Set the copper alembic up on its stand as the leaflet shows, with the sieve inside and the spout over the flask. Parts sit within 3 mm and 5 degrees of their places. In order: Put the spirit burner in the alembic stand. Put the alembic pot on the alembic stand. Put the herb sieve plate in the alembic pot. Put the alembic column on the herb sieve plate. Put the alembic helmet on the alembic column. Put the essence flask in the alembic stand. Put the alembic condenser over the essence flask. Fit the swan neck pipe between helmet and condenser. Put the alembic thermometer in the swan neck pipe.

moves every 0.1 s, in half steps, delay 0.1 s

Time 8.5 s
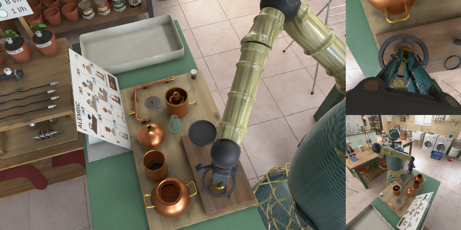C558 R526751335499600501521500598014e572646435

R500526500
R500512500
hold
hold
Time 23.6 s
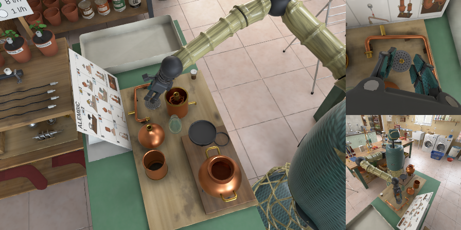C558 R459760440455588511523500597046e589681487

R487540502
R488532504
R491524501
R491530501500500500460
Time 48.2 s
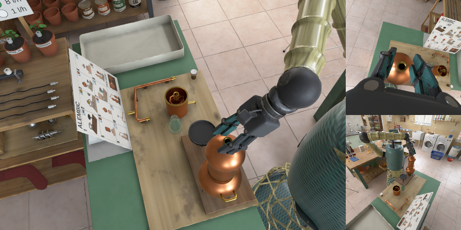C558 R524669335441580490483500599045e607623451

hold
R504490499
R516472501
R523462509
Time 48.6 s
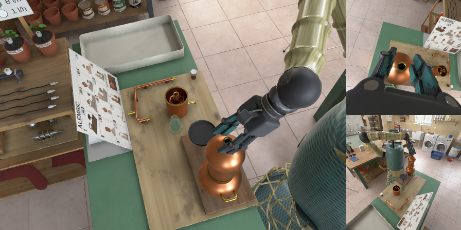C558 R525668335441580490483500599045e609622451

R522464519500498500500
R516478537502496499500
R509498562502494496500
R500518578503488493506e508548572
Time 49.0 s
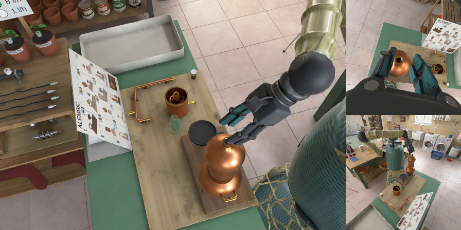C558 R529662341441580489481499598045e614624459

R489536586504482492500e497564580
R477552584506480491513e491570574
R473560577508478490500e485572566
R470564569508476490510
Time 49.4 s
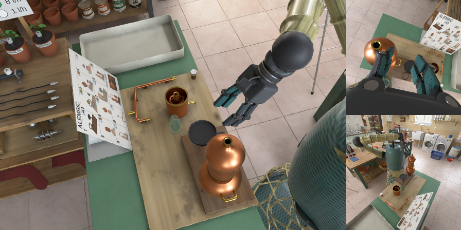C558 R526671359448584484468497595058e612639476

R465566565508476490500
R461570563508478490509
R460572559508478490500
R460574554508476490506
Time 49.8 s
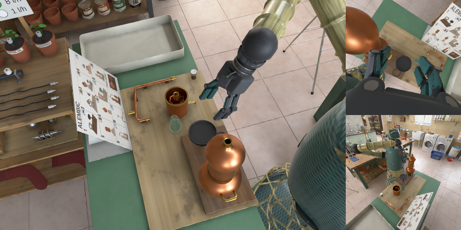C558 R518686374458588480451495587076e607655485

R459576553508476490500
R458576551506478491500e471570522
R456578549506478491500
R454578546508478490500
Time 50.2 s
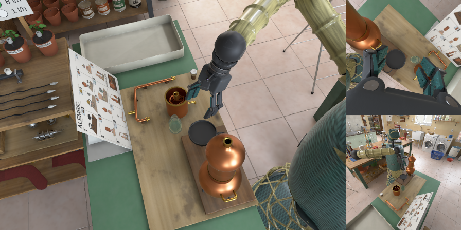C558 R509703385468592478435496576082e602670491

R456578542509478492500
R456580538507476493503
R454580539506476491500
R453582537508478490500
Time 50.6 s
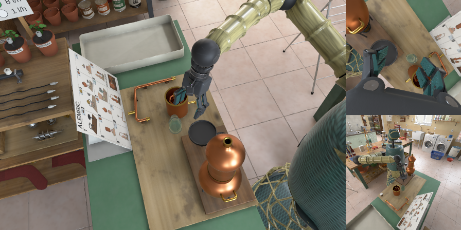C558 R500718394478595478424497564084e597679491

R454584532509480492500e462552490
R459580526507484495500
R464572522505488497500
R474558515503494498500
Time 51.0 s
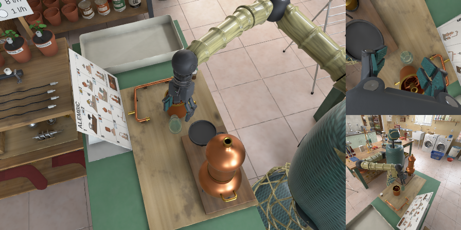C558 R489739402488597480414500551085e588692489

R483544504502498499500
R489528502
R496512501
hold
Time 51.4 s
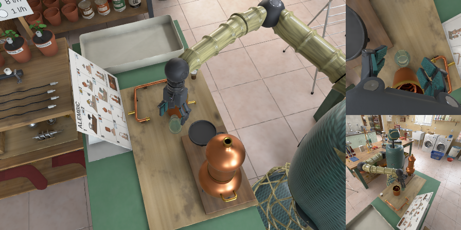C558 R485747403490598481413500549085e586696489

hold
hold
R499520498
R497542495498498501500
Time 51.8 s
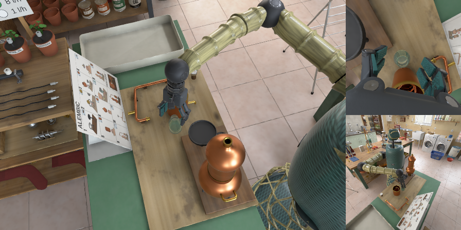C558 R485748403489598481413500549085e586696489

R494558492
R494560492
R496552491
R497542492
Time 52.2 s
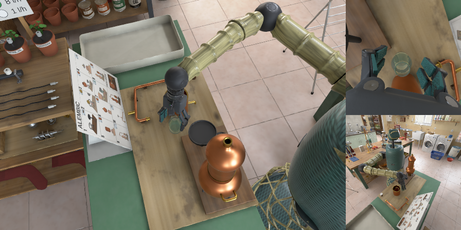C558 R484760402489597480412500548085e584703488

R498530497e494522499
R498520497
R501510497
R501502497
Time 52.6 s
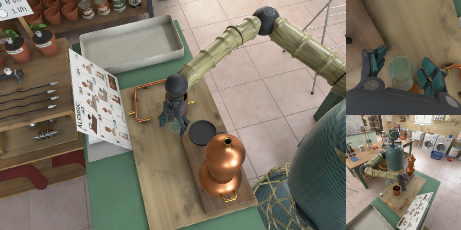C558 R484766401489597480412500548085e583706488

hold
R500500500500500500460
R500500500500500500460
R500498500500500500460
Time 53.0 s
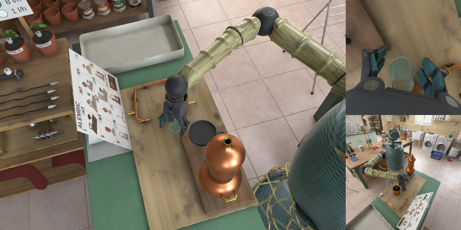C558 R484766401489597480412500548079e583706488

R500498500500500500460
R500500500500500500490
R500500500500500500490
R500496500501500502490
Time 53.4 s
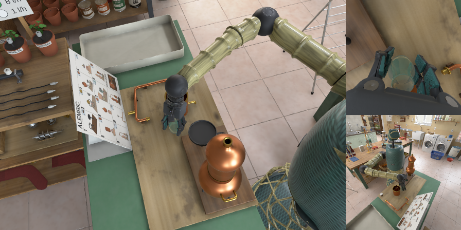C558 R484766401489597480412500548055e583706488

R499482498
R502466499500502500500
R504446499
R507432500500504500500
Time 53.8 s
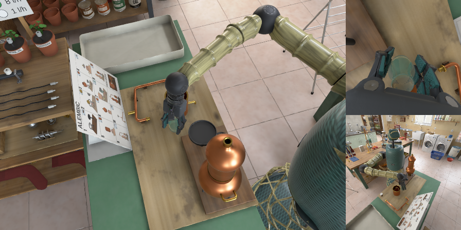C558 R484759401488597480413499549055e584702488

R516416501500512500500
R529404500500518500500
R544404501500522500500e535444512
R559414501499526498500
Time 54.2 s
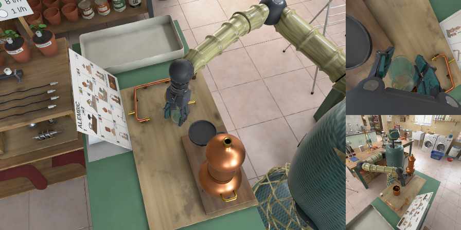C558 R490740401485597482420499559055e589690490

R573428501499528498500
R587442499501528497500
R594460496501526497500
R600476494499526498500
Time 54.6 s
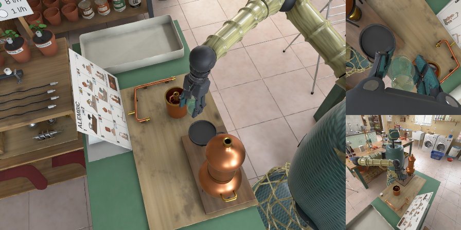C558 R506727401482597485432499574055e599681494

R602496490499526498500e563476527
R602514486499526498500e555484523
R593534480501526497500e542486515
R580550472501526497500e522492507
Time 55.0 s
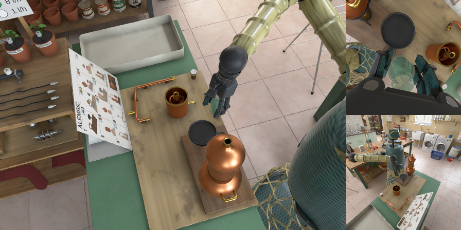C558 R530729398479597489451499587055e615674500

R551564465499526498500e495498496
R523572462500524500500e468504486
R493574461500520500500
R473568465500516500500
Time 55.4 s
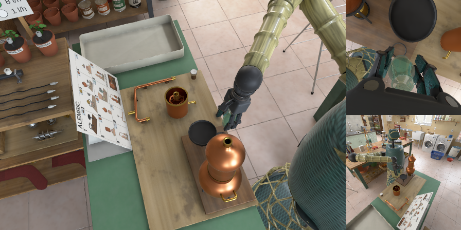C558 R536744390478597493467499595055e609674497

R470558474500510500500
R474548484500506500500
R484536491
R492528496
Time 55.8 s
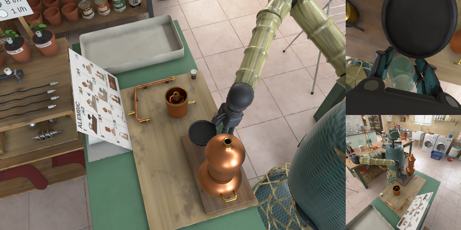C558 R531756386478597495473499596055e600678493

R499514498
hold
hold
hold
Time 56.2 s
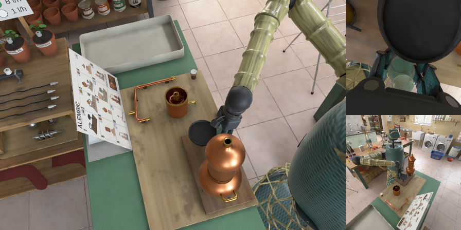C558 R531758386477597495473499596055e599679493

R500508500
R500516500499500498500
R500516500e496520505
R498514501e495518503
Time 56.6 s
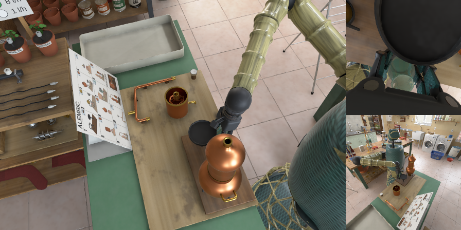C558 R531760386478597494473500596055e599681494

R500512500e497508502
R501510497
hold
R500502500
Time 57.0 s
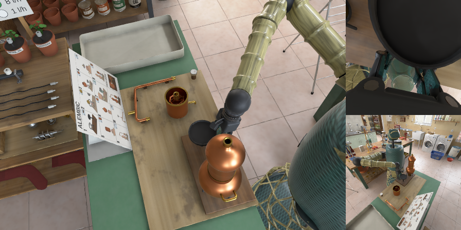C558 R531762386478597494473500596055e598682494

hold
hold
R500504500500500500519
hold
hold
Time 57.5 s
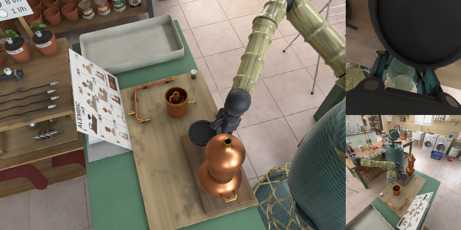C558 R531762386478597494473500596067e598683494

hold
R502488499
R506468501
R511452502
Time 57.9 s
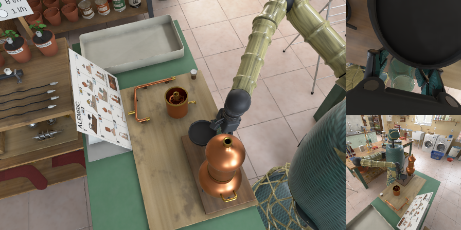C558 R531761386478597494473500596074e599681494

R515442504
R513434508
R510428515e535472508
R500428529498502501495
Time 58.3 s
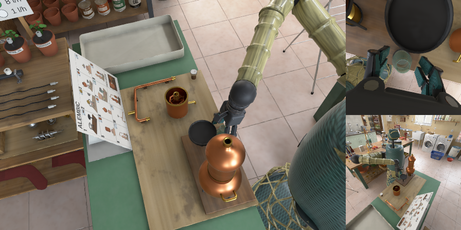C558 R534749387478597494473500596074e604675495

R487436548499504506500
R473448563500508510491
R458462573499512516500
R445474575498514521492e545516527
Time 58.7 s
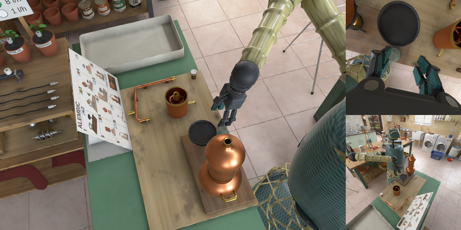C558 R530734399472596494477499597062e618671501

R438482572499516523500e533520523
R431488572499518523500e524520517
R427494567499516523500e516518513
R424500562499516523500e505522511
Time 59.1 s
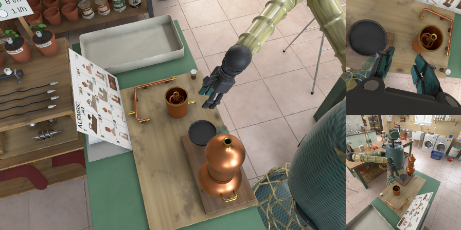C558 R515730415456590496489499599054e623676505

R420504557499516523500e496526508
R424510548498514521500e489526505
R433518537500512517500e482526502
R447522525499510513500
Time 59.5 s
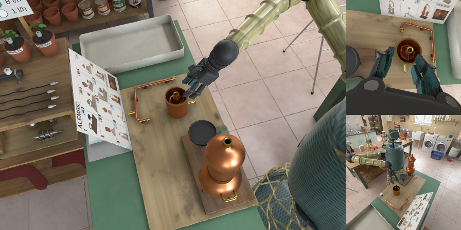C558 R499731427443582500500500600054e621681506

R462528512
R477520506501502504500
R492510498
hold
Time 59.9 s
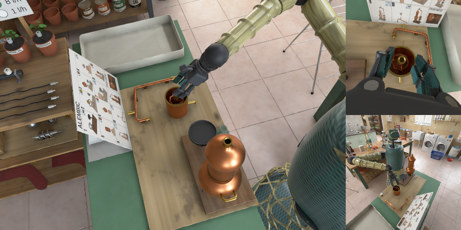C558 R492736430440580502504500600054e618684506

hold
hold
R491516501
R481530501
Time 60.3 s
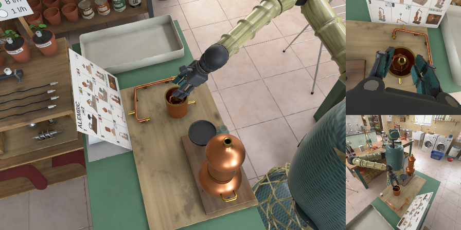C558 R491736430439579502504500600054e618685506

R478534500
R483528500
R490522500
R493518500
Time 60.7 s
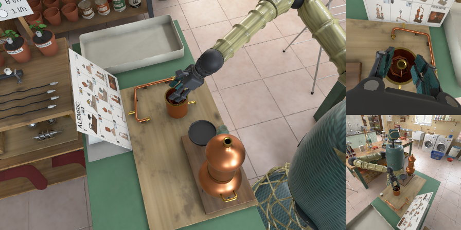C558 R487743430439580502504500600054e614688505

R496510501
R497502499
hold
R500500500500500500460
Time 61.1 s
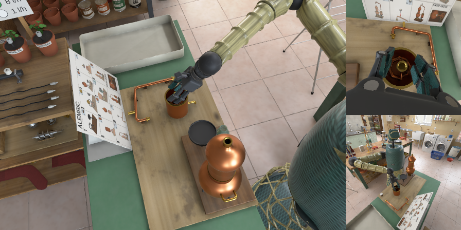C558 R486745430439579502504500600054e614689505

R500500500500500500460
R500500500500500500460
R500498500500500500460
hold
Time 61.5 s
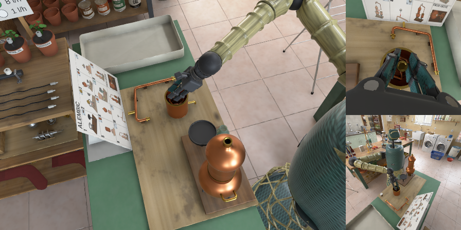C558 R486745430439580502504500600024e614689505

hold
R501490497
R501474497
R503452493e504478495
R509434484e504468492
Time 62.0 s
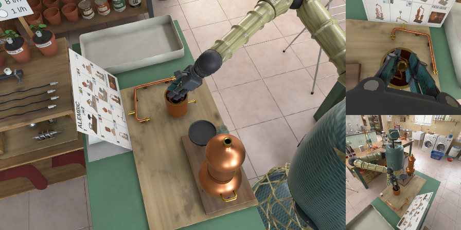C558 R487740429440580502504500600024e614686504

R514420471e501460487
R520410455
R525410444
R529414436502502499500
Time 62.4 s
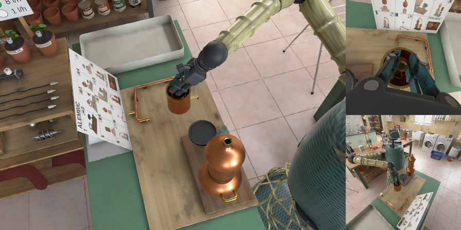C558 R491722421439580502504500600024e614675501

R533422431
R537428423
R541438418e488452469
R545450413500502500500e485456467
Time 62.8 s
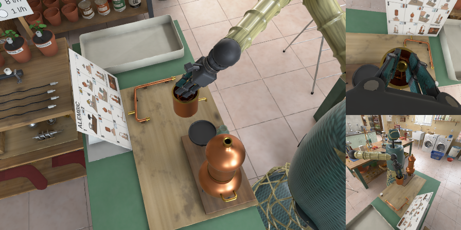C558 R499707405440580503505500600024e613663494

R545468411
R545484413
R539502427
R531520447500500500500
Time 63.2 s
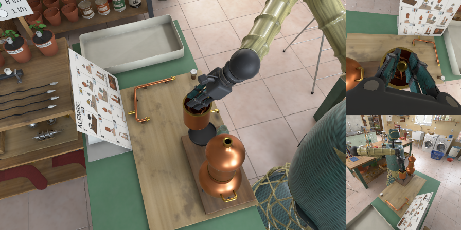C558 R509703386440580504506500600024e609654486

R519528465
R510528483
R505520494
R503508498
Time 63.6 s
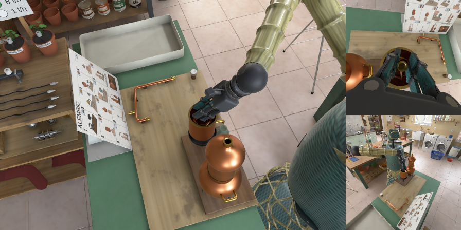C558 R512709382440580504506500600024e606654484

hold
hold
hold
R499504498499500498500
R499512498498500497500e492516506
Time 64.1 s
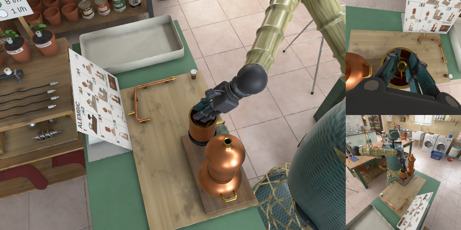C558 R512709382440580504506500600024e606654484

R500516500e492516506
R500514500
R502510499
R502508499
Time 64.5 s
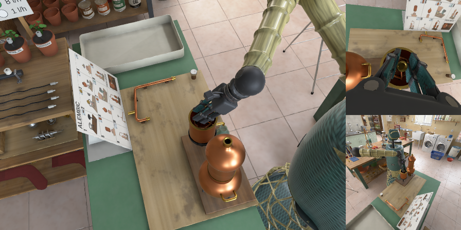C558 R512713382441581503506501600024e604657484

R500506500
hold
hold
R502502499500500500518
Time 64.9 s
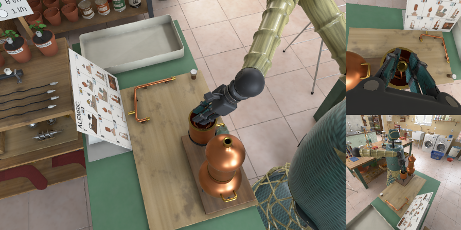C558 R512714382441581503506501600024e604657485

hold
R500500500
hold
R502496499
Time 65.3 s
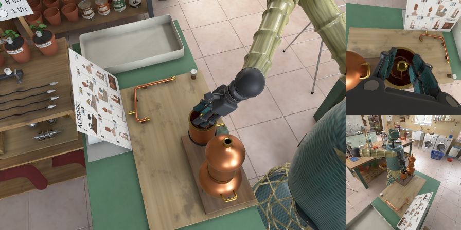C558 R512714382441581503506501600042e604657485

R509480499
R517462500
R520454508
R516458523499500498500
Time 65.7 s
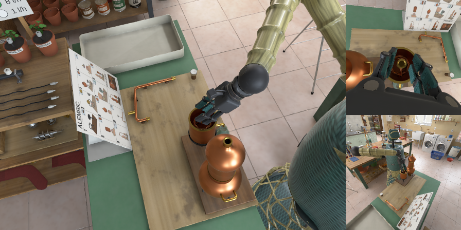C558 R515707382441580503506501600042e608654485

R501466548499498496500
R487478570500496493500
R473498584502496489500e525536536
R462514589503494486500e512546535
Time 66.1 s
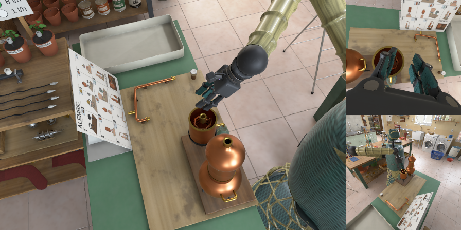C558 R513703396445584502504500600042e615658492

R455526587502492482500e502544528
R456532584502492482500e495542521
R454538578503492483500
R450544576503492483500
